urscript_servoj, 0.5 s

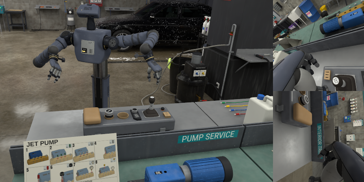R joints 58 20 -51 104 38 -77 -22, 602 -14 321, 56 -19 -81, 32 95 0, 34, tips 15 13 124, 15 81 125, 7 43 74, -10 40 66, -22 39 60. L joints 16 108 -23 96 71 -67 70, 432 655 356, 0 0 -100, -46 -89 0, 35, tips 15 -13 124, 15 -81 125, 6 -44 74, -10 -41 65, -21 -39 59. Torso joints 791. Base. Camera 1851 966 914, -88 -26 -40, -31 95 4
servoj([1.0168, 0.3430, -0.8823, 1.8157, 0.6662, -1.3469, -0.3835]) # right
rq_move(165) # right
set_thumb([0.015, 0.013, 0.124]) # right
set_index([0.015, 0.081, 0.125]) # right
set_middle([0.007, 0.043, 0.074]) # right
set_ring([-0.010, 0.040, 0.066]) # right
set_little([-0.022, 0.039, 0.060]) # right
servoj([0.2868, 1.8769, -0.4041, 1.6688, 1.2447, -1.1666, 1.2295]) # left
rq_move(163) # left
set_thumb([0.015, -0.013, 0.124]) # left
set_index([0.015, -0.081, 0.125]) # left
set_middle([0.006, -0.044, 0.074]) # left
set_ring([-0.010, -0.041, 0.065]) # left
set_little([-0.021, -0.039, 0.059]) # left
set_torso([0.791])
set_base([0.000, 0.000, 0.0000])

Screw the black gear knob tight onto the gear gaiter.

halt
